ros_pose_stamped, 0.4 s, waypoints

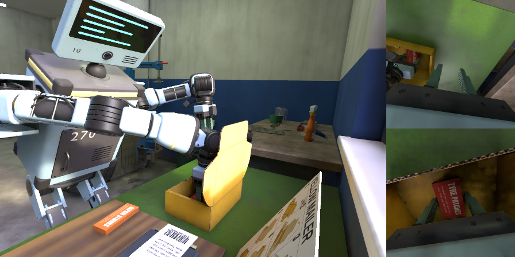R 558 108 18, 0 0 -100, 1 100 0, 65. L 449 295 202, 17 0 -99, 0 100 0, 39. Base. Camera 863 -469 375, -53 83 -18, 84 54 5
right_pose: {position: {x: 0.5576, y: 0.1077, z: 0.0180}, orientation: {x: -0.007, y: -1.000, z: -0.001, w: 0.001}}
right_gripper: {position: 0.0650}
left_pose: {position: {x: 0.4489, y: 0.2952, z: 0.2025}, orientation: {x: -0.002, y: 0.996, z: -0.001, w: 0.085}}
left_gripper: {position: 0.0392}
base: {forward: 0.0000, left: 0.0000, turn_left: 0.000}

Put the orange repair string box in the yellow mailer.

right_pose: {position: {x: 0.5571, y: 0.1067, z: 0.0642}, orientation: {x: -0.008, y: -1.000, z: -0.001, w: 0.001}}
left_pose: {position: {x: 0.4487, y: 0.2954, z: 0.2022}, orientation: {x: -0.002, y: 0.996, z: -0.001, w: 0.085}}
base: {forward: 0.0000, left: -0.0001, turn_left: 0.000}
